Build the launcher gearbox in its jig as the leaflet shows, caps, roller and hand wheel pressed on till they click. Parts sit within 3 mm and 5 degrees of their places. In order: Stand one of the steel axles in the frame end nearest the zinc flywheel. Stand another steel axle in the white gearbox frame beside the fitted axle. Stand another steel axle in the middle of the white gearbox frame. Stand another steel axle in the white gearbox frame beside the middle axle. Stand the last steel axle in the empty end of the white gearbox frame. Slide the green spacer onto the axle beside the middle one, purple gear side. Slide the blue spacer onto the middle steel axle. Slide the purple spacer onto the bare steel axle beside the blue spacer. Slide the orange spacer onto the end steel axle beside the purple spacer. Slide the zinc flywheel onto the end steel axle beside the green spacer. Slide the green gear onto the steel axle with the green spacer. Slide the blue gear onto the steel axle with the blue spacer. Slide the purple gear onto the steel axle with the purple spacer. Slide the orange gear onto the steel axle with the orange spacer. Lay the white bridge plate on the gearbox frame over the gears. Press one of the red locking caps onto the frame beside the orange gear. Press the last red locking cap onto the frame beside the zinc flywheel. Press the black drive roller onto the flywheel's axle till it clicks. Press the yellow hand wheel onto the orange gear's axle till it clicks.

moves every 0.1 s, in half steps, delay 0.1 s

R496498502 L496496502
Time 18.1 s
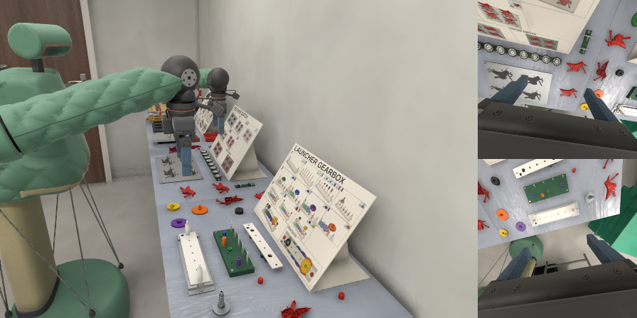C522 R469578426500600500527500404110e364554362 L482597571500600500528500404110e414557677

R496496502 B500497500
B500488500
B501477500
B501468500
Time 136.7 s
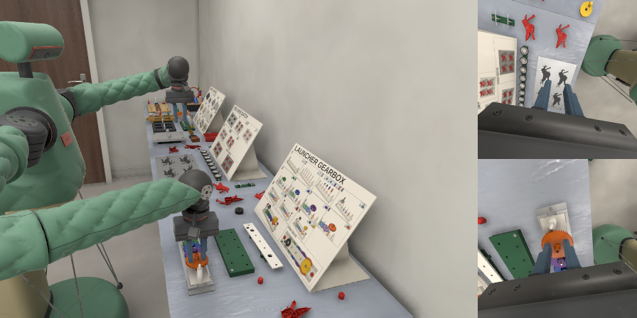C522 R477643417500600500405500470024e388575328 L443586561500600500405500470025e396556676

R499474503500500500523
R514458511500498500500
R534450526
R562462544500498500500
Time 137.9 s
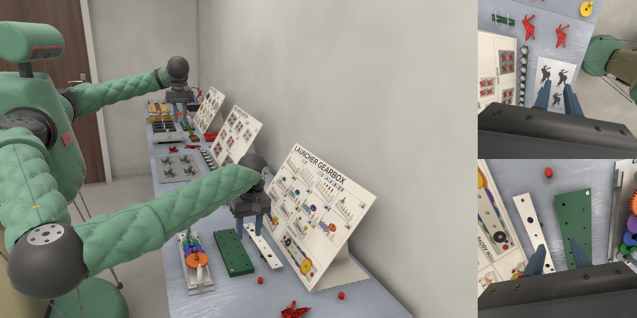C522 R515642443499600500406499466047e426587350 L443586561500600500405500470025e396556676

R544532533
R520518515
hold
hold
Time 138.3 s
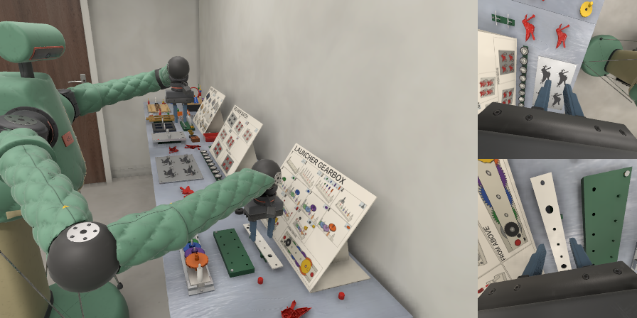C522 R524647449500600499406500465047e435591358 L443586561500600500405500470025e396556676

hold
R498518501e508502507
R499536498e509512511
R499532498e506516508
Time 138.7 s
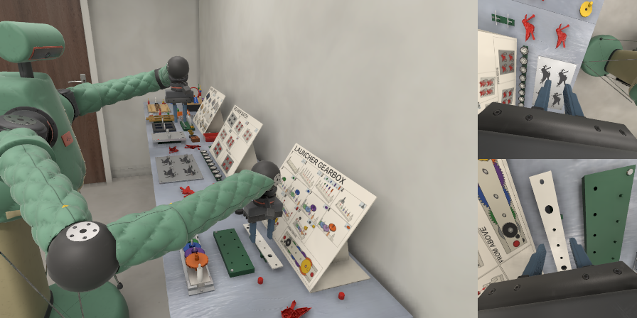C522 R523650449500600500406500465047e435591358 L443586561500600500405500470025e396556676

R497516499e509512511
hold
hold
hold
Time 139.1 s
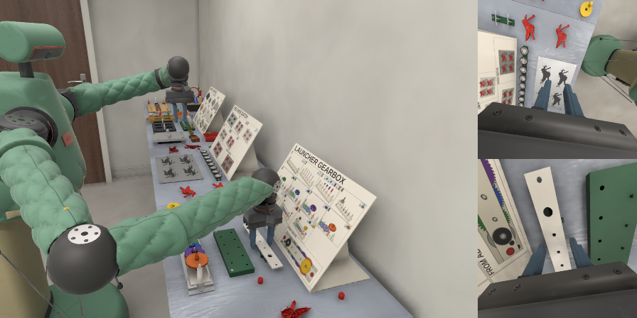C522 R524654448500600499406500465047e435592358 L443586561500600500405500470025e396556676

R498496501500500500460
R498496501500500500460
R498496501500500500460
R498496501500500500490
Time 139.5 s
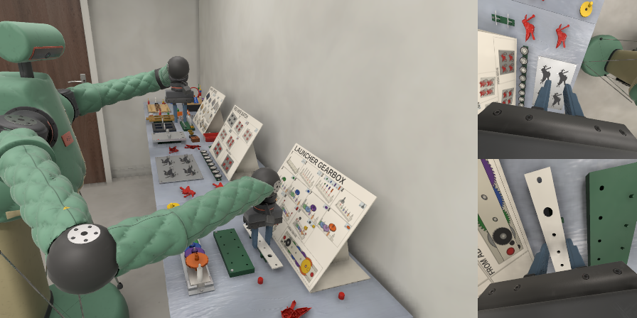C522 R524654448500600500406500465033e435592358 L443586561500600500405500470025e396556676

R498496501500500500490
R496496502500500500490
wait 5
R486478498
R470458492
R441444483502502499500
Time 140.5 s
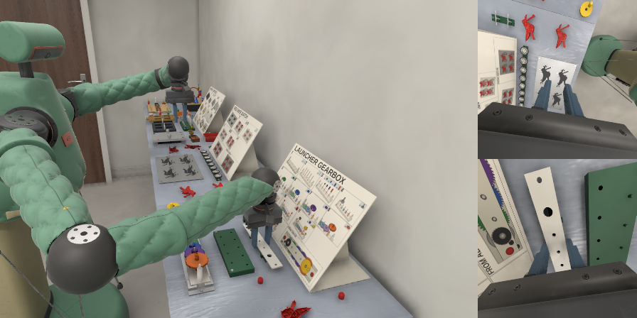C522 R523653448500600500406500465033e434592357 L443586561500600500405500470025e396556676

R414440476
R398444470500502500500
R393452468498504501500
R393464468
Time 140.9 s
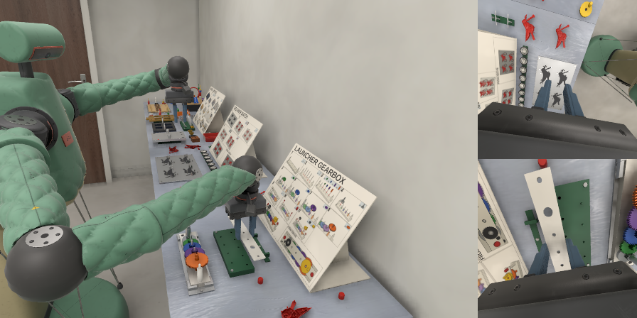C522 R507642443501600500406501466033e423587347 L443586561500600500405500470025e396556676

R388468468501502502500
R387476466501502502500
R391486469501504502500
R414500476
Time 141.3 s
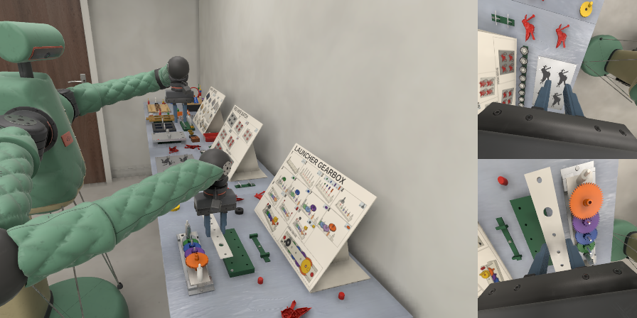C522 R486636436501600500405501468033e407581336 L443586561500600500405500470025e396556676

R440512484
R472512493
hold
R498498501
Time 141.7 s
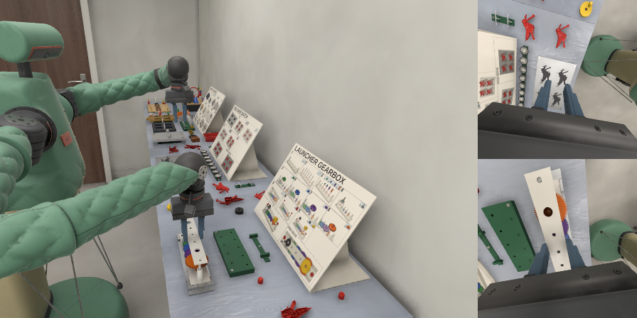C522 R473637432500600500405500469033e396578331 L443586561500600500405500470025e396556676

hold
R496496500
hold
hold
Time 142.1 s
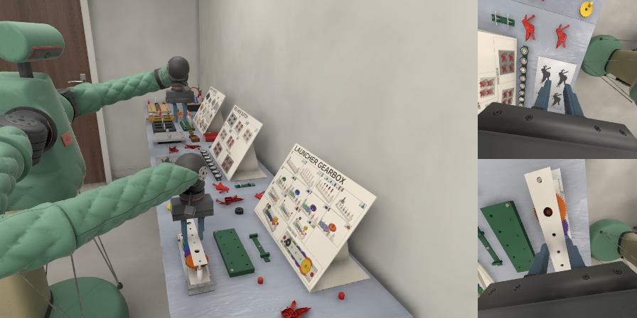C522 R473638432500600500405500469033e396578331 L443586561500600500405500470025e396556676

hold
hold
R496500502
R496504500
R496510500
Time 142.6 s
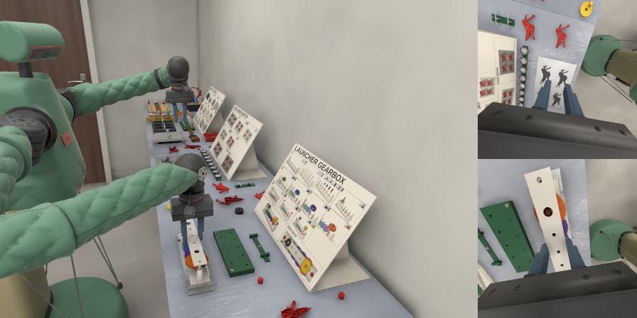C522 R472638432500600500405500469033e396578331 L443586561500600500405500470025e396556676

R498516501
R498518501
R498520501
hold
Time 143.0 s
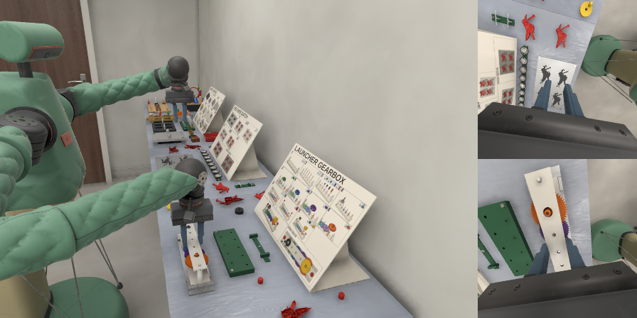C522 R472642432500600500405500469033e396578331 L443586561500600500405500470025e396556676

R498500501
hold
hold
R498498501500500500513
hold
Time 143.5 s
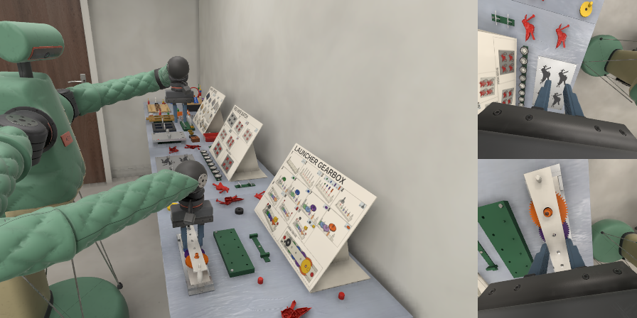C522 R472643432500600500405500469033e396578331 L443586561500600500405500470025e396556676

hold
hold
R502486499
R509466496
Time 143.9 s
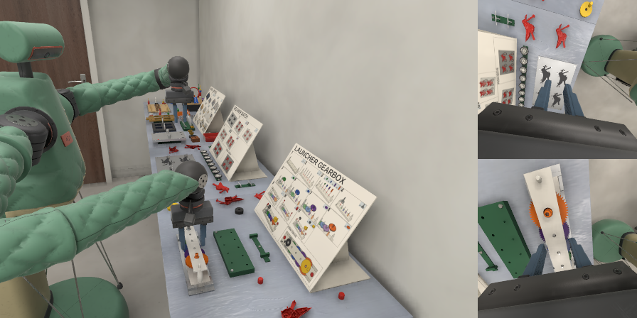C522 R472643431500600500405500469046e396578331 L443586561500600500405500470025e396556676

R533456485
R564462473
R590480461500500500488
R601500456e547512520
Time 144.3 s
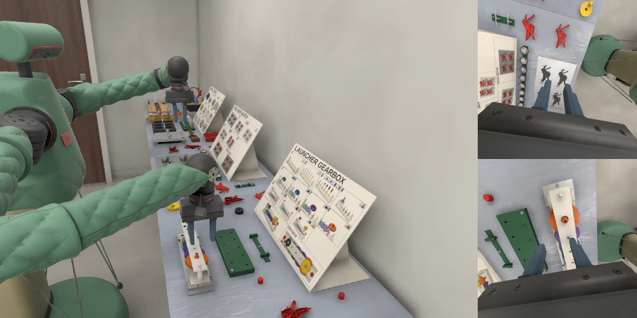C522 R482636427500600500405500469046e398578332 L443586561500600500405500470025e396556676

R602516453e548514524
R603524455e551514525
R596534456e553520529
R597540458
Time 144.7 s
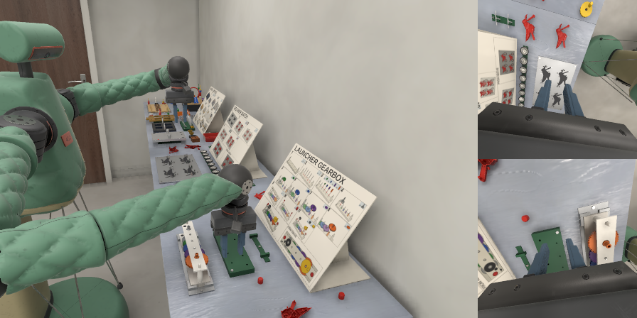C522 R504640418499600501405499469034e406580336 L443586561500600500405500470025e396556676

R582542462
R560538472
R536528483
R515512493
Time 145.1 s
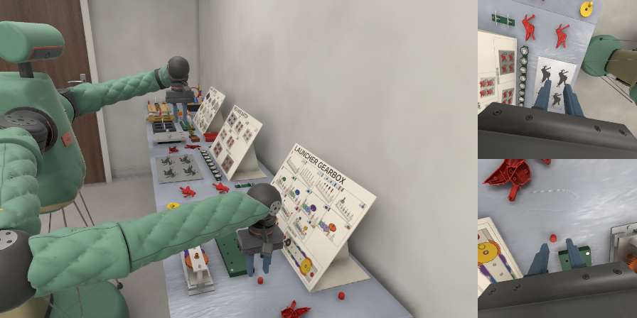C522 R520649411499600501405499469034e413584340 L443586561500600500405500470025e396556676

hold
hold
hold
hold
hold
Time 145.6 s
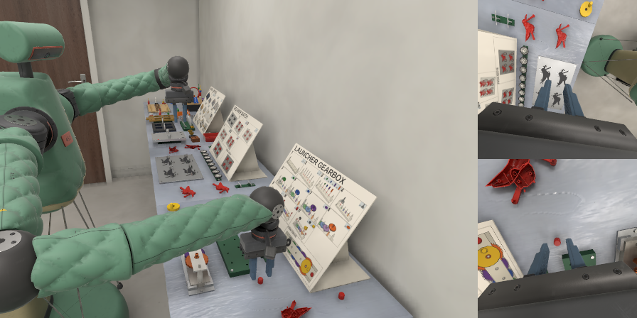C522 R520650410500600500405500469034e414585341 L443586561500600500405500470025e396556676

R499496503
R499496503
hold
hold
R498512501498502501500
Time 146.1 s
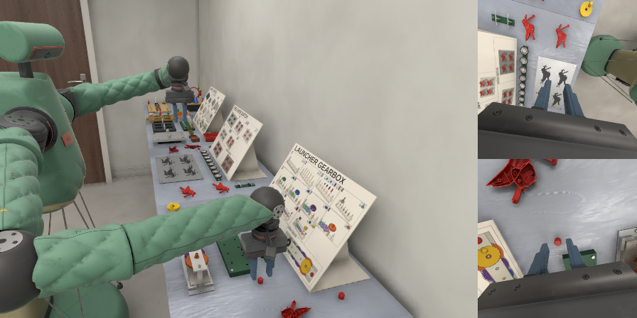C522 R521650411500600500405500469034e415585341 L443586561500600500405500470025e396556676

R498524501
R496524502
R496512502
hold
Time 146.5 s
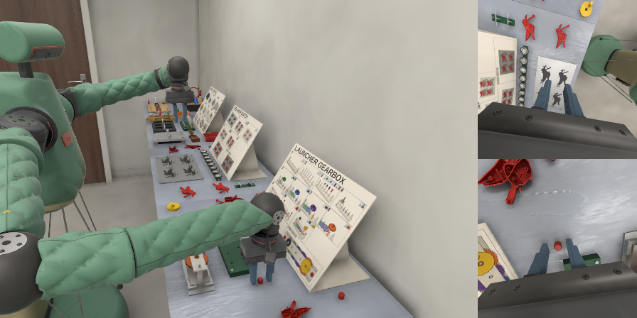C522 R521655411499600499405499470034e415586342 L443586561500600500405500470025e396556676

hold
R498496501499500498466
hold
hold
hold
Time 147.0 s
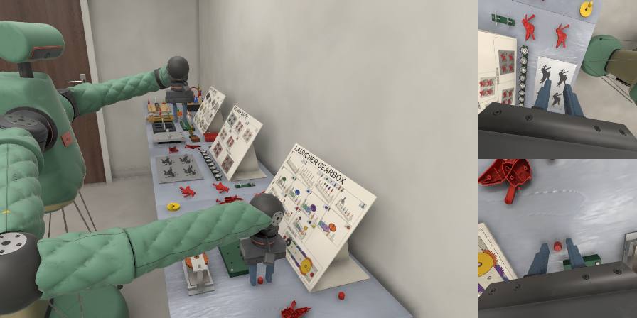C522 R521655411500600499405500470027e415586342 L443586561500600500405500470025e396556676

hold
hold
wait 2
R485476500
R469454499
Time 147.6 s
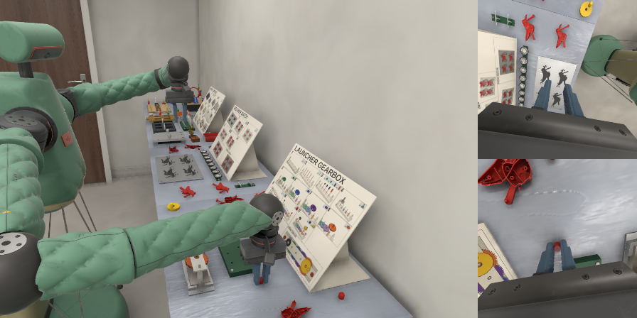C522 R521655411500600499405500470014e415586342 L443586561500600500405500470025e396556676

R441436496
R413430494
R397430492
R394440494
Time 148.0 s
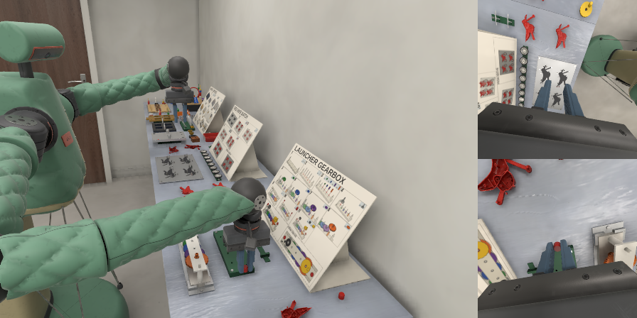C522 R507643409501600499405500470014e406582336 L443586561500600500405500470025e396556676

R391446493
R396456493
R413472494
R435488497503500501500
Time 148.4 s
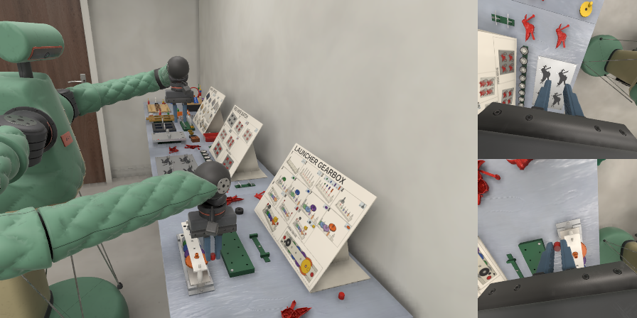C522 R486633407501600499405500470014e390575329 L443586561500600500405500470025e396556676

R464498499
hold
hold
hold
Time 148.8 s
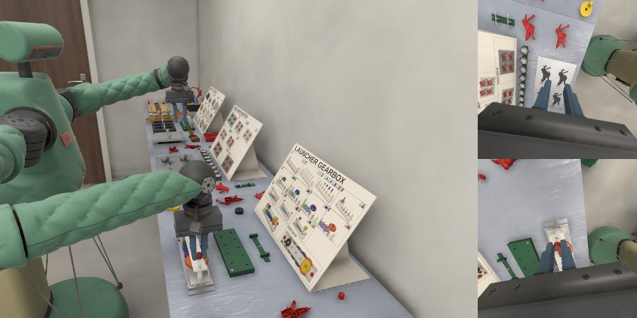C522 R480633407500600500405500470014e382572326 L443586561500600500405500470025e396556676

R498510501
R498524501
R498528501498500501500
R498520501
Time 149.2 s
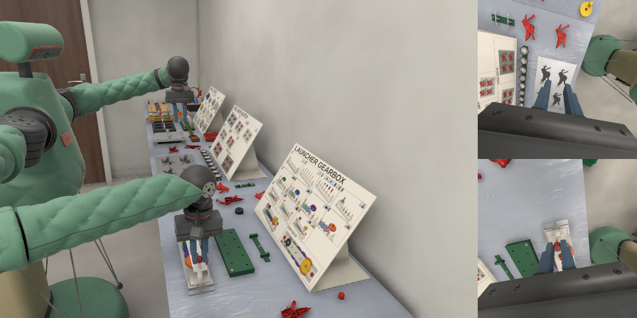C522 R480636407500600500405500470014e382572326 L443586561500600500405500470025e396556676

R498514501
R498510501
R498506501
hold
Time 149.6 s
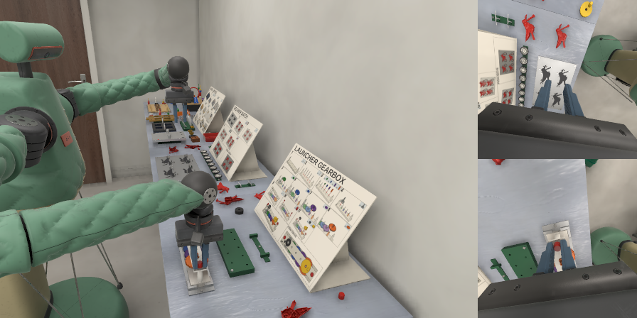C522 R480640407500600499405499470014e383573327 L443586561500600500405500470025e396556676

hold
R498510501
R498520501
hold
R498520501
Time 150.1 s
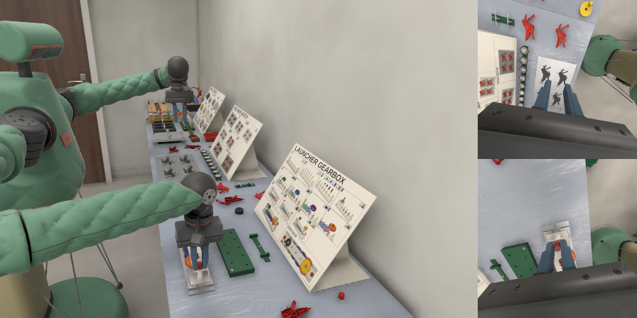C522 R480640407500600499405500470014e384573327 L442586562500600500405500470025e396556676

hold
hold
R498504501
R498494501
R498490501
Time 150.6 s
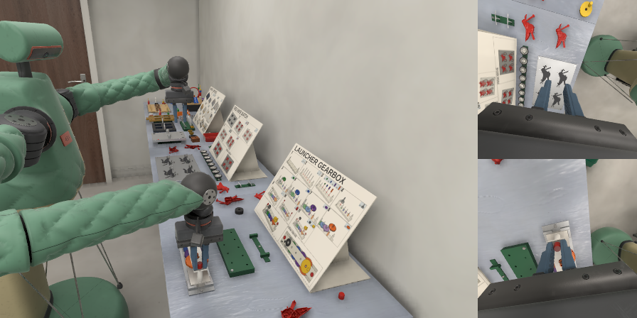C522 R480640407500600499405500470014e384573327 L443586561500600500405500470025e397556675

hold
hold
hold
hold
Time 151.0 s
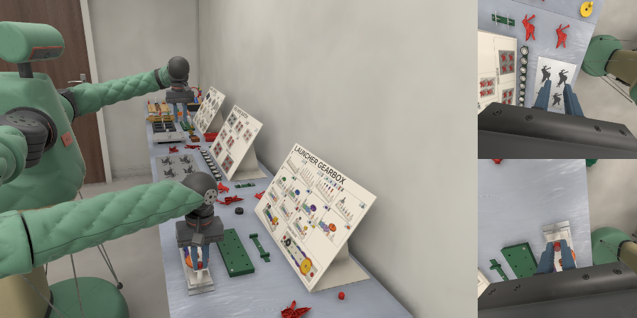C522 R480640407499600499405499470014e384573327 L443586561500600500405500470025e396556676

hold
R498498501
R498500501500500500513
hold
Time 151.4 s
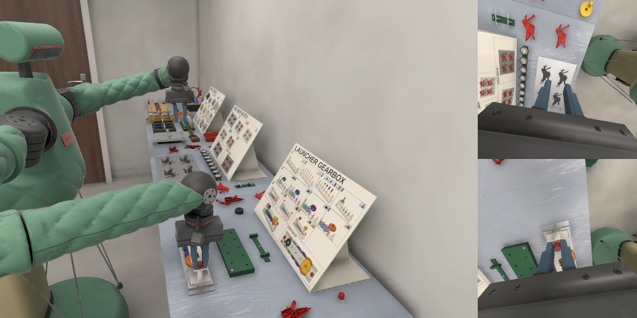C522 R480640407500600499405499470014e383573327 L443586561500600500405500470025e396556676

hold
hold
R500494500500500500507
R506476493499508498500
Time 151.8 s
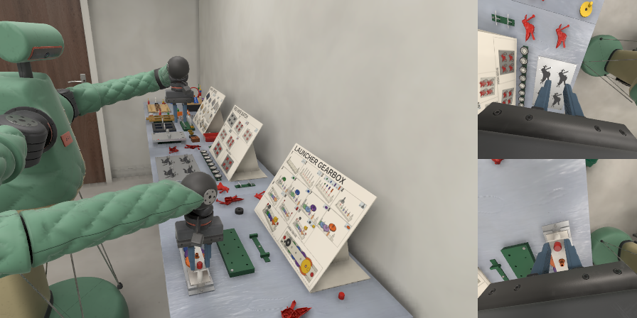C522 R480640407500600499405499470033e383573327 L443586561500600500405500470025e396556676

R517460484499520498500
R540456466496540500500
R562462452493560499500
R573476449491572500500
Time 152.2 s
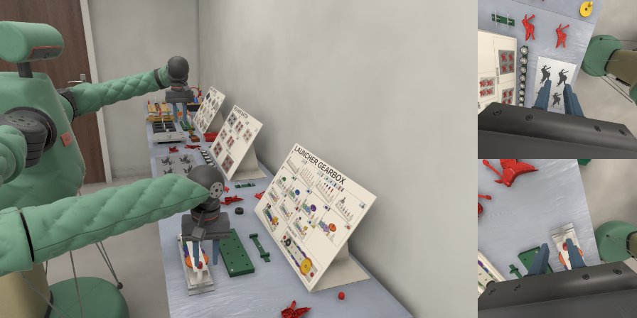C522 R486633402500600498401499490034e385573327 L443586561500600500405500470025e396556676

R577486452491576500500
R576496459492574502500
R575500466492572502500e572522528
R575502472491574504500e577522533
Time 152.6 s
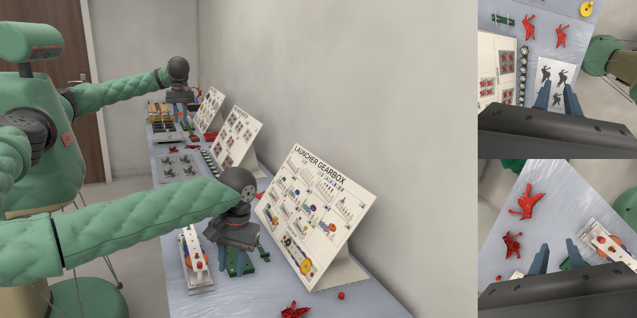C522 R503632392496600493409499542034e394576331 L443586561500600500405500470025e396556676

R577504476491576504500e582524539
R577508480492576506500e581526542
R577510485494574505500
R575510492494572505500
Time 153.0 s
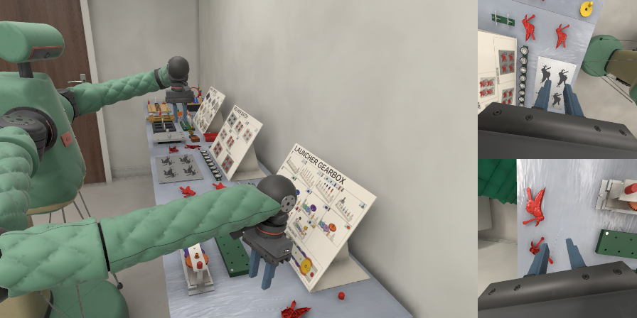C522 R519634387487599492444499583034e408580337 L443586561500600500405500470025e396556676

R576514498496572506500
R579514503496574506500
R578516506498574505500
R581518513499574507500
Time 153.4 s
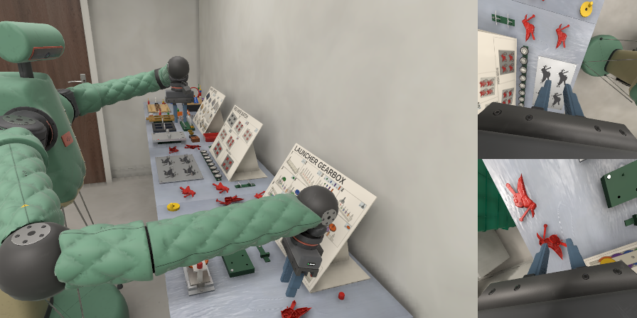C522 R536637387480598499493500600034e423585347 L443586561500600500405500470025e396556676

R580518516501574506500
R583520523501574506500
R583522528503574505500
R587526537503574505500
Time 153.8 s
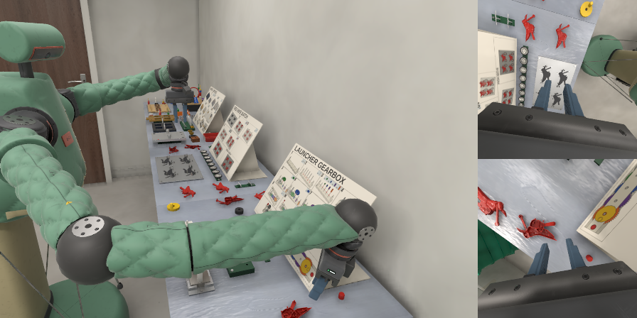C522 R553642390477597511545500589034e438589360 L443586561500600500405500470025e396556676

R584526539504572505500
R569524539503558503500
R552522531503544501500
R526512519502524499500
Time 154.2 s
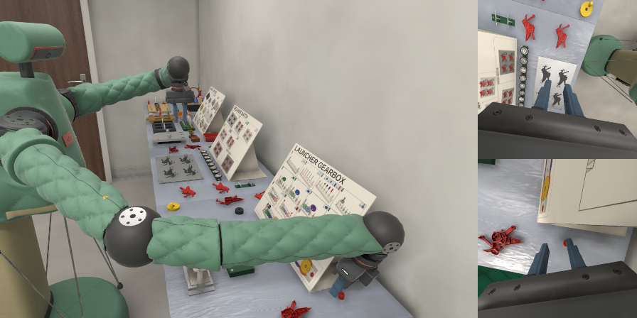C522 R569648398481595524580501560034e451593376 L443586561500600500405500470025e396556676

hold
R498496501
R496496502499500498500
hold
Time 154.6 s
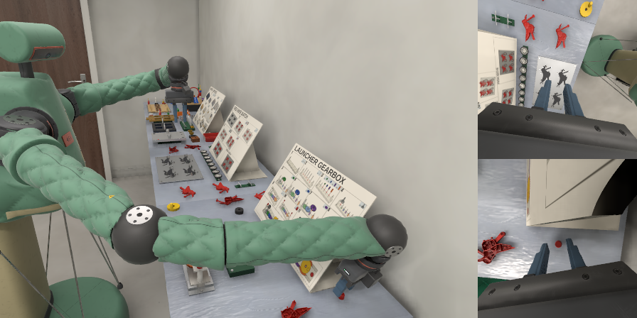C522 R571649399483595526584500554034e453594379 L443586561500600500405500470025e396555676

hold
R499512503
R499524503
R499524503
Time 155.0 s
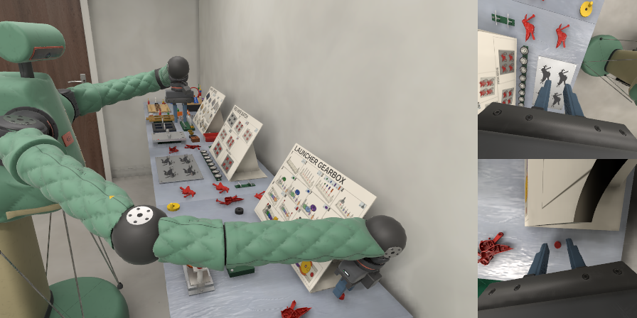C522 R572651399483595526584500554034e453594379 L443586562500600500405500470025e396556676

R496512502
R496502502
hold
R496494502500500500466
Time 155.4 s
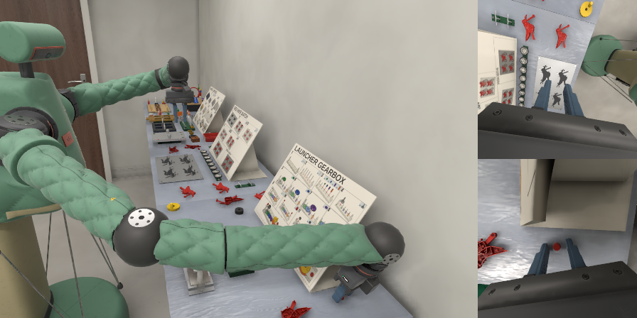C522 R572654399483595526584500554034e453596380 L443586561500600500405500470025e396556676

hold
hold
hold
hold
